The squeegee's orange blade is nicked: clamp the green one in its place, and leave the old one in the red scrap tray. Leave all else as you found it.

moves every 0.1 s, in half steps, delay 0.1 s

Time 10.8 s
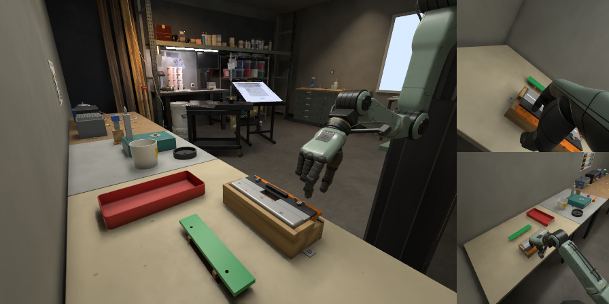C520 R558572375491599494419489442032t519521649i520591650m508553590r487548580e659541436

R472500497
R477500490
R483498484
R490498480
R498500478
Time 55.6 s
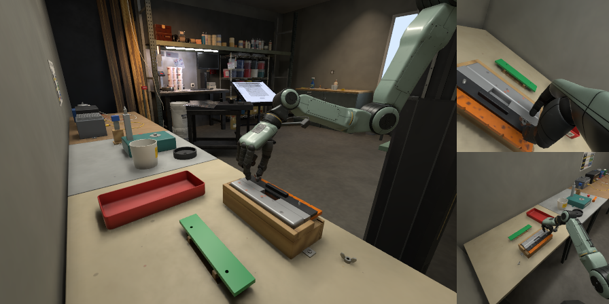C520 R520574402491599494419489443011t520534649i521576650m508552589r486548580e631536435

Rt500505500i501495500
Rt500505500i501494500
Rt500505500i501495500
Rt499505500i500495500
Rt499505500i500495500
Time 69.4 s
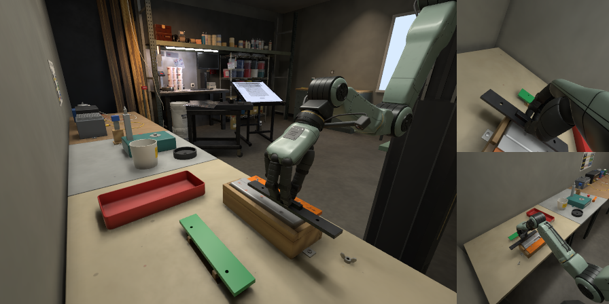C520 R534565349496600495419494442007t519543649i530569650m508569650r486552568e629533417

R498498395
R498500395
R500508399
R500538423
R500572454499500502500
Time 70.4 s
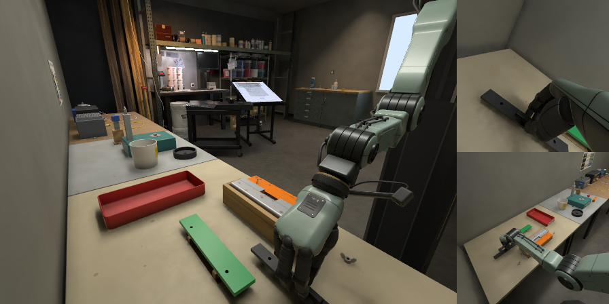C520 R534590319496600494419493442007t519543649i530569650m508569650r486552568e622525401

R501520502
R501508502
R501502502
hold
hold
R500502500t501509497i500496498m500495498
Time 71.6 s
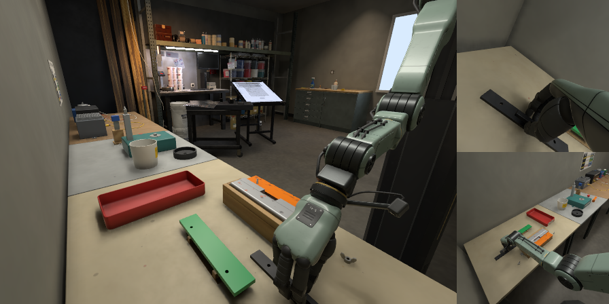C520 R534593320495600494419493442011t519541649i531571650m508570650r486552568e622525401

R500474500t500492500i500510499m500510499r500498505
R500450500i500508500r500499506
R500436500t500496500i500504500m500504500r500499506
R500442500r500499506
R500462500i500499500r500498505
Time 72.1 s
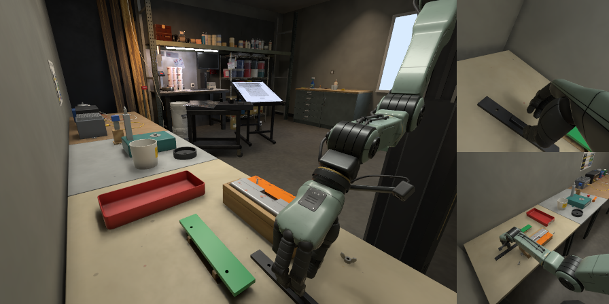C520 R534581320495600494419492442028t519533649i531580650m509580649r486551574e623526402

R499482498r500498504
hold
R500500500
hold
hold
hold
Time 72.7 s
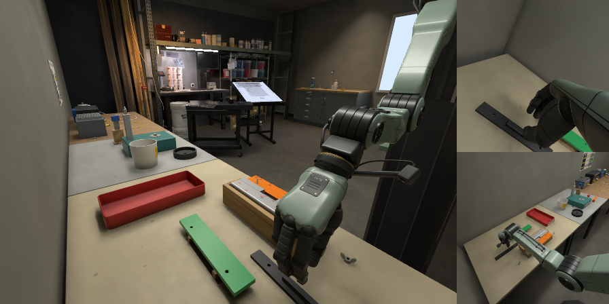C520 R534578320495600494419493442027t519533649i531579650m508579650r486548579e622526402

Rt500499500i500502501m500499500
Rt500490502i499514503m499492495
Rt500473502i497530502m498475472
Rt500462500i493536499m499474451
Rt501465497i494531496m500486456
Ri493517496m501499471
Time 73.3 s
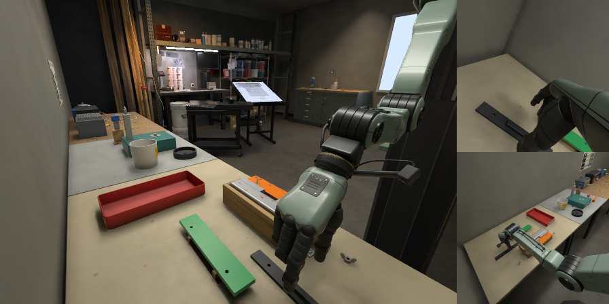C520 R534578320495600494419493442070t519496650i525618651m507552603r486548579e622526402

Ri495507498m501500487
Rt500497499m501499493
hold
R500492500t500503501i500498501m500500499
R501480502t500507501i500496501
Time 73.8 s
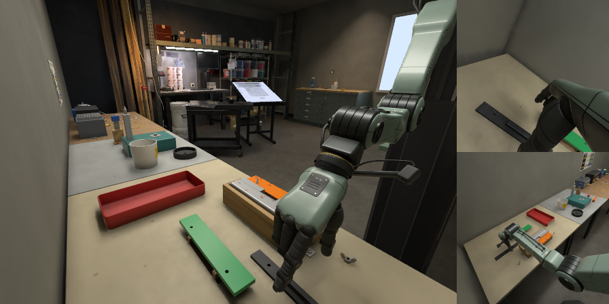C520 R534577320495600494419493442081t520488648i520623649m508552590r486548579e622526402

R501464518t500510501i500492501
R503452543t499511500i499490500
R505458571t499510500i499490500
R505478596501500502500t500510500i500490500
R506496608t500510500i500490500
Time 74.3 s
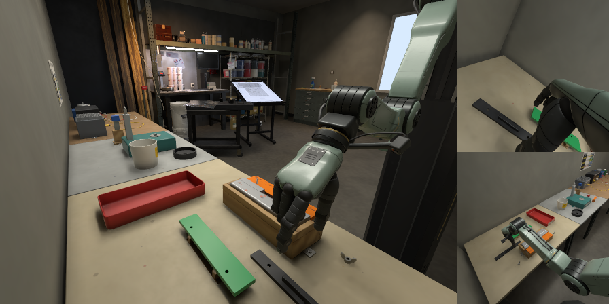C520 R535568334494600494419491442057t519504649i519608650m508552590r486548579e627531410

R507502610t500511500i500489500
R504502609502500501500t500511500i500490500
R505502611t500510500i500490500
R507500610500500500500t500503500i500495500
R507500610500500500500t500502500i500497500
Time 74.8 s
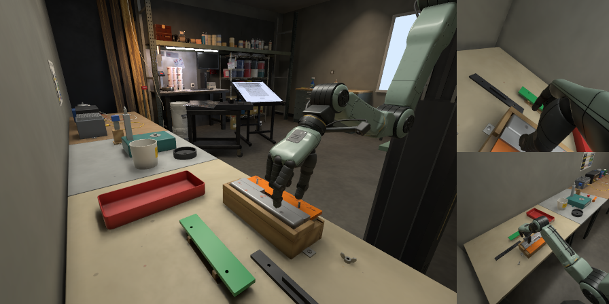C520 R536568364493600493419490442035t520518649i519593650m508552590r486548579e637537425

R506506606501500502500t500499500i500498500
R505514596t500504499i501493499m500500499r500500499
R505520571t500501500i500499500m500501500r500500501
R502526537t500502500i500498500
R499524511i499503500r500500501
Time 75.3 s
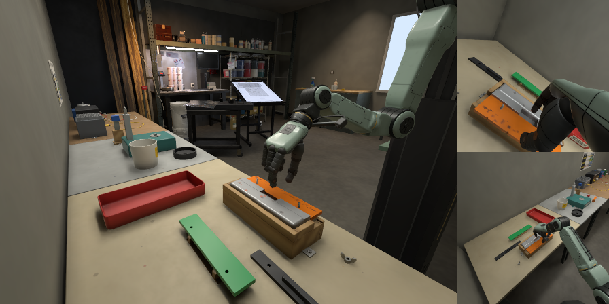C520 R538572385491599493419489442032t519520649i520590650m508553589r486548580e644540432

hold
hold
hold
R501500502
hold
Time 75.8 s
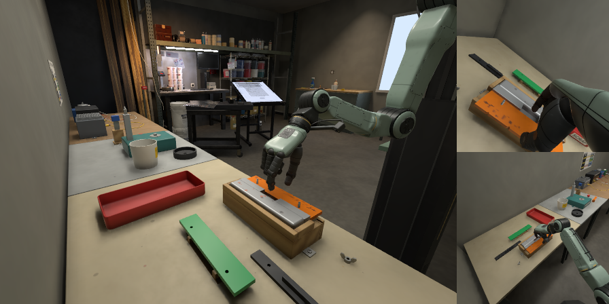C520 R538573385492599494419489442033t519521649i519592650m508553590r486548580e645540433

R500506500
R500514500
R501524502
R501530502501502502500
R501528502
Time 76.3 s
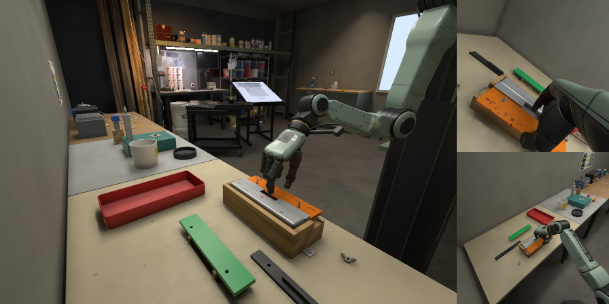C520 R538578386491599494419489442033t519521649i519592650m508553590r486548580e646540433

R500522500
R500514500
hold
hold
Rt500504500
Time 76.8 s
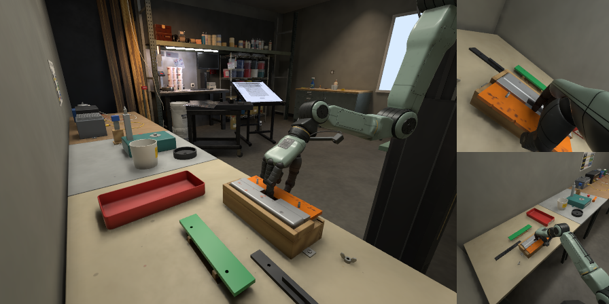C520 R538581386490599494419489443033t519521649i519591650m508553590r486548580e647540433

Rt500505500
Rt500505500
Rt500500499
Rt500506499i501492500m500499498r500500498
Rt501514497i502485498m500499496r500500496
R500504500501500498500t502519497i503480497
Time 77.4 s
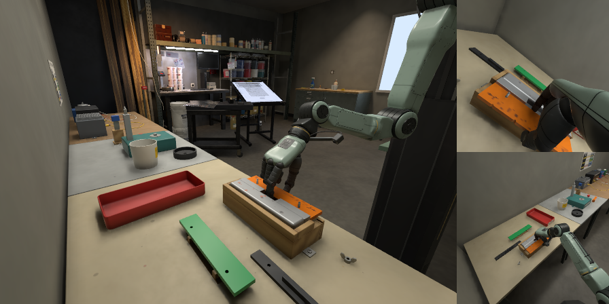C520 R538581386490599494419488443027t520525648i519590650m508552587r486548577e647540433

Rt501518497m500500496r500500496
Rt501519496i502481496m500500496r500500497
Rm500500496r500500497
R500500500m500500496r500501497
R500492500m500500496r500501497
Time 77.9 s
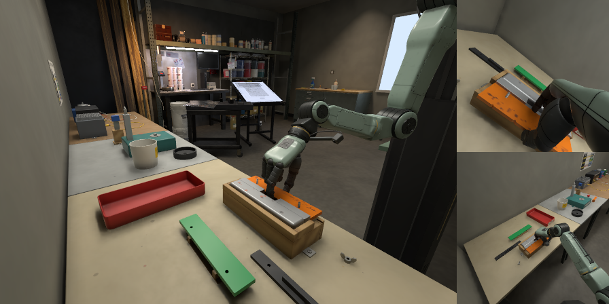C520 R538581386491599494419489443026t519525648i519589650m508552581r486549572e647540433

R500482500
R500474500m500500497r500501497
R500470500
R500466500m500501498r500501497
R500466500
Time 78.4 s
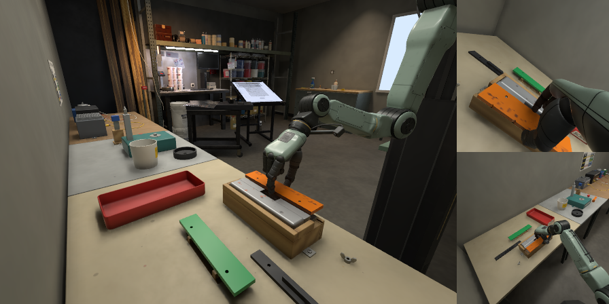C520 R538574386491599494419489443027t519525648i519589650m508553577r486550569e645540433

R500470500m500502498r500502499
R500480500
R500490500
hold
hold
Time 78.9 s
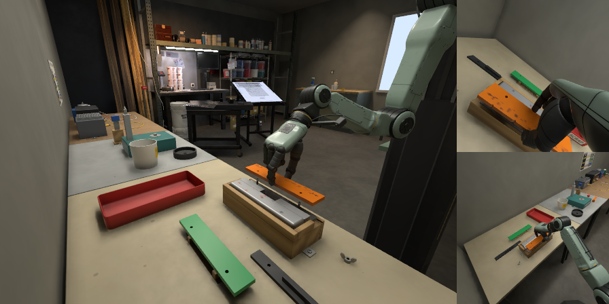C520 R538570386491599494419490443028t519525648i519589650m508555575r486552568e644539432

hold
B503500500
B511500500
B522500500
B533500500
B543500501
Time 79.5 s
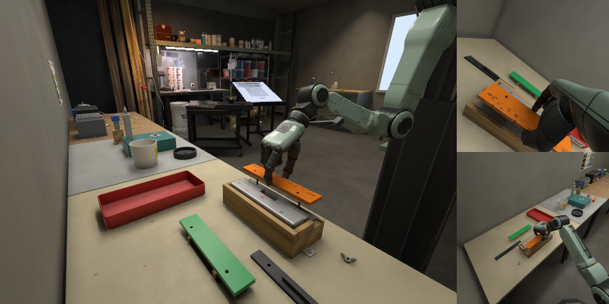C520 R532569383491599494419489443028t519525648i519589650m508555575r486552568e636539429

B550500501
B554500501
B556500501
B555500501
B550500500
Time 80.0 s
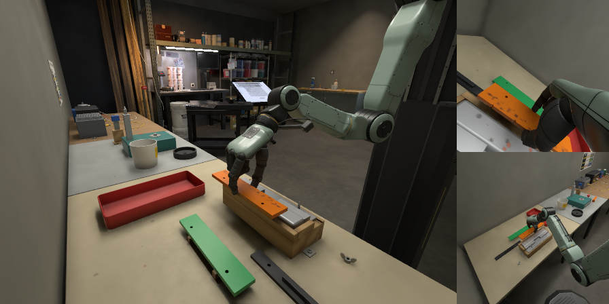C520 R506570371491599494419490442028t519525648i519589650m508555575r486552568e609539417

B543500500
B535500500
B525500500
B513500500
hold
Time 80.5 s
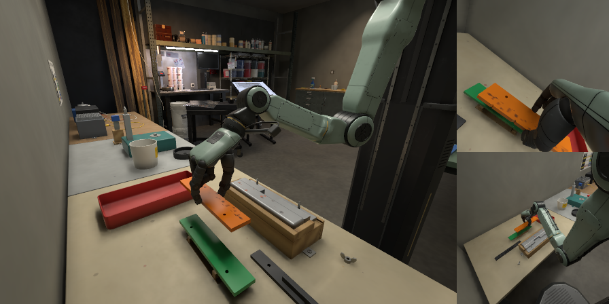C520 R487570363492600494419490442028t519525648i519589650m508555575r486552568e594539410

hold
hold
hold
hold
R495500503500504500500
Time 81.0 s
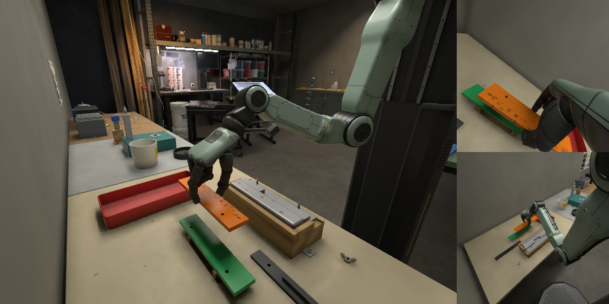C520 R488570363491599494419490442028t519525648i519589650m508555575r486552568e594539410

R492498508500510500500
R482498517500518500500
R473498522500524500500
R466498526500530500500
R462498529500534500500
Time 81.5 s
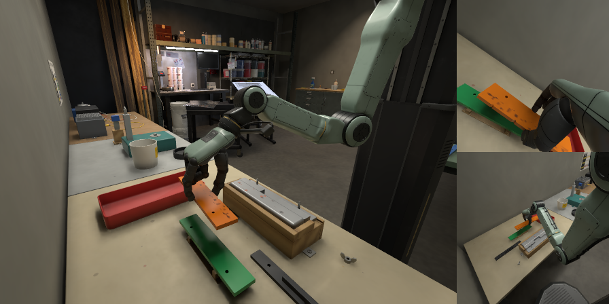C520 R483570367491599495411490455028t519525648i519589650m508555575r486552568e592539410

R463500531500536500500
R465500530500536500500
R462498529502536499500
R460498529502536499500
R462498529502534499500
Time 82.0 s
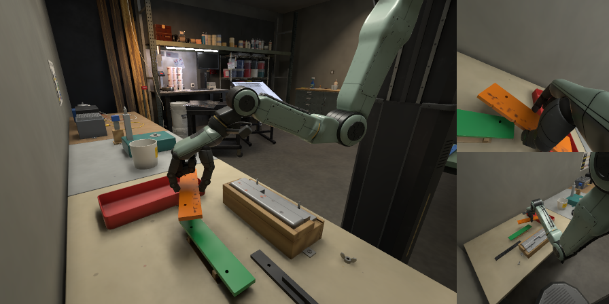C520 R472570376491600498401491488028t519525648i519589650m508555575r486552568e586537408

R463498531500534500500
R463498531500536500500
R463498531502536499500
R462498529502534499500
R462500529502534499500
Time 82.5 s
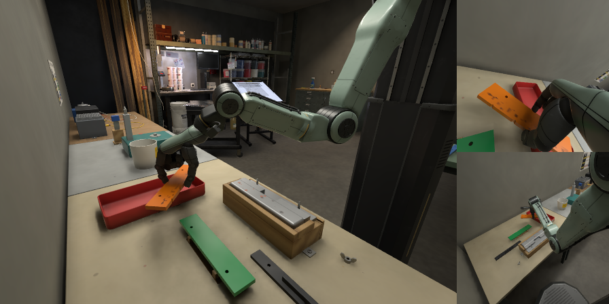C520 R462570384492600501403492521028t519525648i519589650m508555575r486552568e577534405

R462500529502536499500
R462498529500536500500
R462498529500534500500
R463498531502534499500
R462498529502534499500
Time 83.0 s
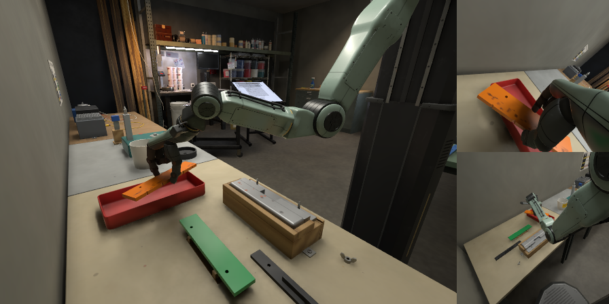C520 R450570394494600503417493555028t519525648i519589650m508555575r486552568e564528402

R464500528502536499500
R467506525500536500500
R471512522500532500500
R475526521502524499500
R478538518502516499500
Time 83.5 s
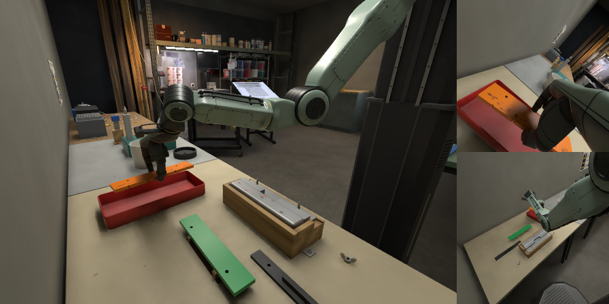C520 R442574401496600505437493577028t519525648i519589650m508555575r486552568e550518399

R488538509
R497528503
R500514500
hold
hold
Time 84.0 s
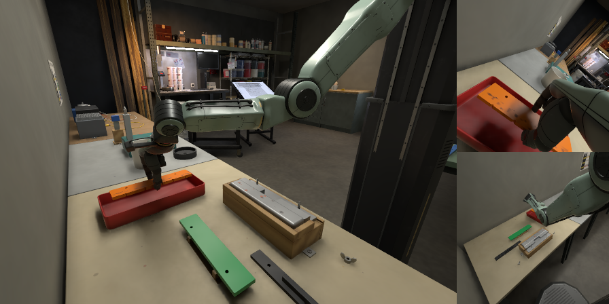C520 R440580402496600506439493579028t519525648i519589650m508555575r486552568e547515398

hold
R500508500
R502518499
R502532501
R500542500
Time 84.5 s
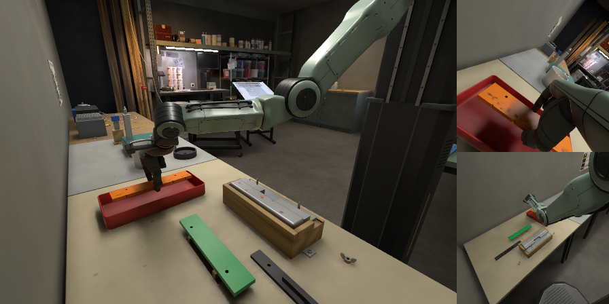C520 R440583402496600506439493579028t519525648i519589650m508555575r486552568e546515398

R500540500498500501500
R500530500
R502520501
R500514500
R500508500
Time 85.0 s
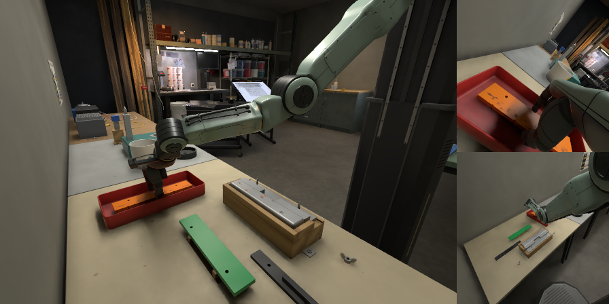C520 R440592402496600505439494579028t519525648i519589650m508555575r486552568e544513398

hold
hold
hold
R500500500t501509499i501490499
Rt501500500i500499500
R500500500t500499500i500501500
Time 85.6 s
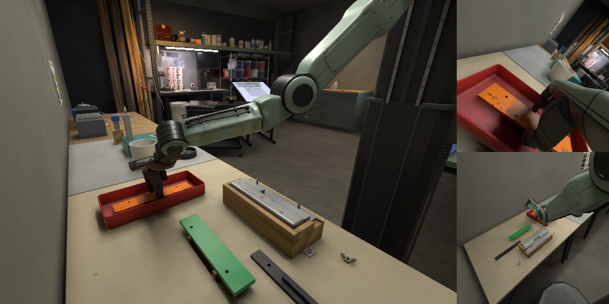C520 R440593402496600505439493579028t519525649i519590650m508555575r486552568e544512398

hold
Rt499500500i500501500
R502496499t500499500
R500484500t500496500i500504500
R502470499t500494500m500499506r500498505
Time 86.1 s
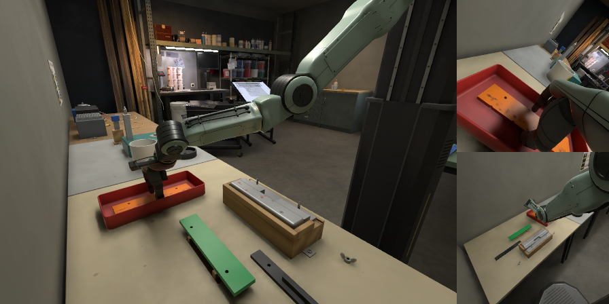C520 R440591402496600505439493579032t519523649i519592650m508555575r486552568e545513398

R506448492m500497509r500499506
R514434484500496500500m500498509r500499506
R522446475500484500500m500500507r500499506
R531472469502470499500m500501505r500498505
R536488463502464499500m500500504r500498505
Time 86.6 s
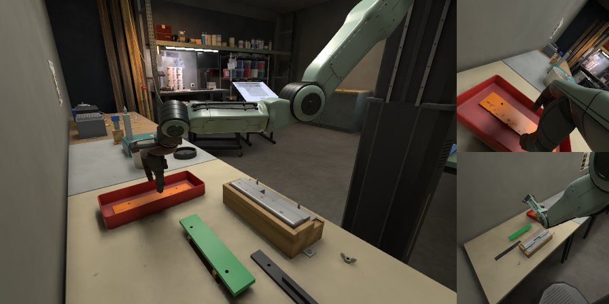C520 R444579398495600505433493574037t519518649i519595650m508552586r487550576e555521399

R540496458499462498500
R543500453499462498500m500500501
R543502453500462500500
R541502454498464501500
R541502454498464501500
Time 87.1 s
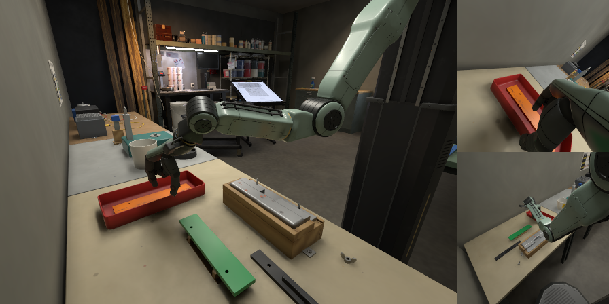C520 R455578386494600504411493545037t519518649i519595650m508552589r487548580e570531401

R543500453500464500500
R544500455499464498500
R541500454498462499500
R541502454498462499500
R542502456500464500500
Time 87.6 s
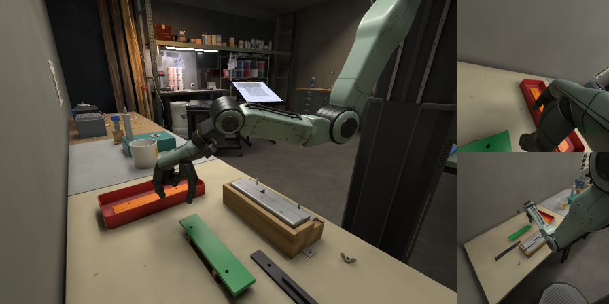C520 R468578372493600501401493508037t519518649i519595650m508552589r487548580e582536403

R544500455500464500500
R543500453498464499500
R541500454498462499500
R541502454499462498500
R541502454499464498500
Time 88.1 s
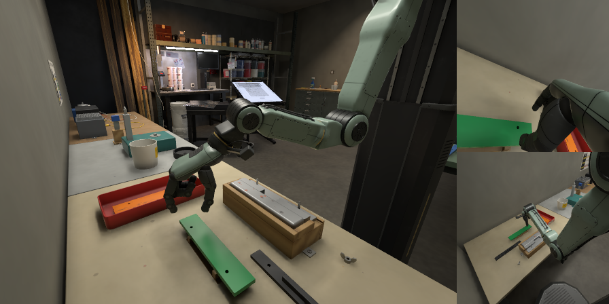C520 R478578360493600499403493477037t519518649i519595650m508552589r487548580e589538405

R541500454498464499500
R542502456498464499500
R535510461499468498500
R527516470499472498500
R518524481498484499500
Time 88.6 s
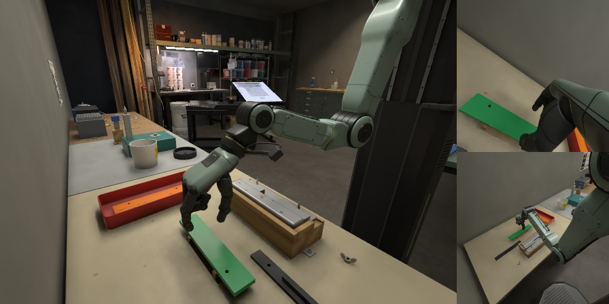C520 R489579348494600497416493447037t519518649i519595650m508552589r487548580e592539406

R508528492
R503518497
R502506499500500500500
hold
hold
